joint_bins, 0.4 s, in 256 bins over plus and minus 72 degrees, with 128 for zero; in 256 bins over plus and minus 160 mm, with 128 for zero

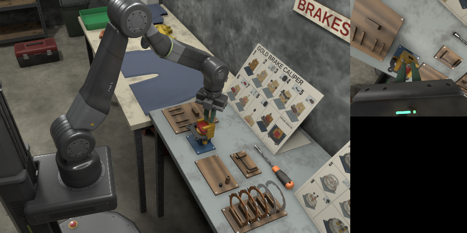R joints -17 39 83 0 58 150, 566 91 129, 0 0 -100, 74 -67 0, 13. Torso joints 490. Base. Camera 196 -799 970, 19 73 -66, 97 -23 2

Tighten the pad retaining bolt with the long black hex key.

130 122 129 127 126 80 30 128 128 128 128
